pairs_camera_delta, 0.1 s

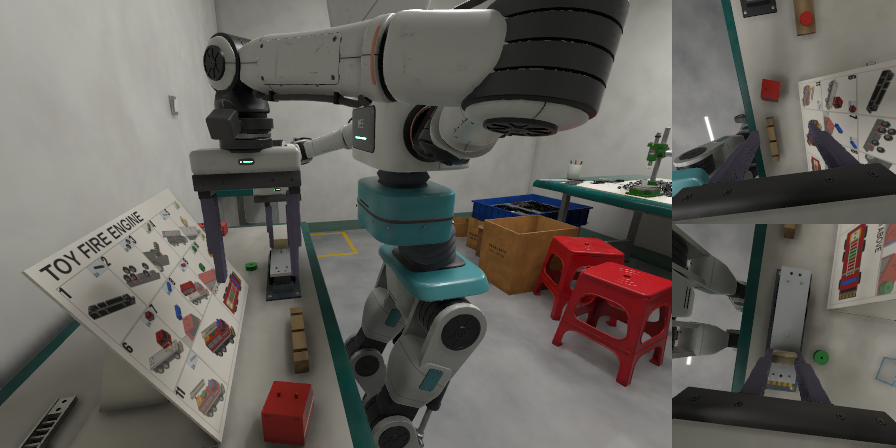R -159 54 899, 5 99 11, -98 6 -16, 39. L -109 63 441, 2 95 30, -98 7 -17, 90. Base. Camera 395, -1 -95 -30

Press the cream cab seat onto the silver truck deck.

R: grip=+24 | L: position x=+6 y=+16 z=-5 rotation rx=+0.0 ry=+2.9 rz=+0.9 grip=-6
